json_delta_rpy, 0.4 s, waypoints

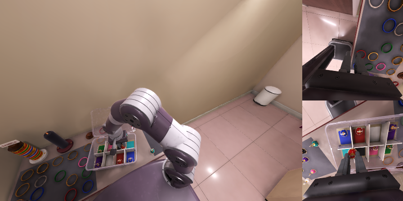R 327 12 979, 0 -2 -100, 23 97 -2, 19. L 181 399 989, -1 -1 -100, 100 0 -1, 16. Base. Camera 14 -34 1615, 64 -32 -70, -44 -90 0

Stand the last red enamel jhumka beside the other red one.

{"right": {"position": {"x": -9.9, "y": 39.5, "z": -0.4}, "rotation": {"roll": 0.8, "pitch": 0.1, "yaw": -4.5}, "grip": 0.00}, "left": {"position": {"x": -0.1, "y": -0.2, "z": 0.0}, "rotation": {"roll": -0.1, "pitch": 0.0, "yaw": 0.0}}}
